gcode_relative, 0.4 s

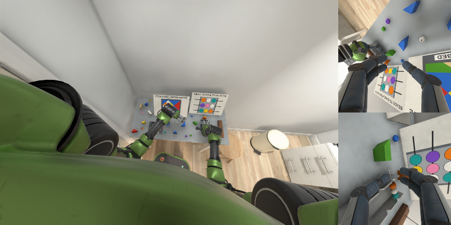R 508 -140 41, 74 24 -63, 64 3 76, 22, tips 0 -20 145, 12 19 147, -12 19 147. L 444 41 144, 16 -57 -80, 43 77 -47, 33, tips 0 26 146, 12 -25 147, -12 -24 147. Base. Camera 91 20 957, 41 14 -90, 32 -95 0

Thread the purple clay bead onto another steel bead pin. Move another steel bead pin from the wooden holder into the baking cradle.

T1 G91 G1 X-12.8 Y-3.6 Z13.4 A0.4 B0.3 C-0.5 S22.5
T1 M100 (index) 0.0 -0.2 -1.0
T2 G91 G1 X-37.5 Y-45.3 Z-48.0 A18.7 B5.3 C-10.9 S32.9
